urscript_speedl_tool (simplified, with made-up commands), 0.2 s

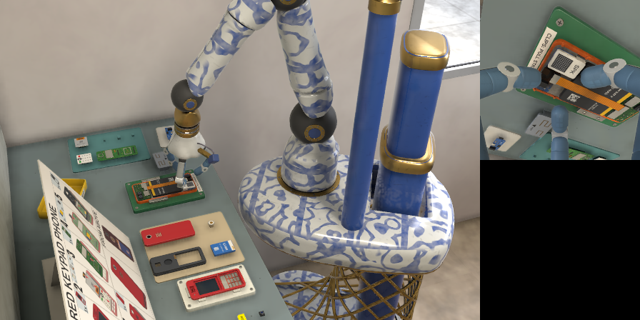R -135 958 1230, -7 99 9, -94 -3 -33, 42, tips 0 -28 133, 25 15 133, -26 15 133. Base. Camera 1000, 0 59 80, 100 0 0

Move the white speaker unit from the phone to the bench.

speedl(in_tool([0.050, -0.008, 0.032, -0.03, -0.06, 0.01]), a=5)
rq_move(197)
set_thumb([0.000, -0.023, 0.023])
set_index([-0.024, -0.012, -0.011])
set_middle([0.018, -0.011, -0.010])
set_base([0.000, 0.000, 0.00])
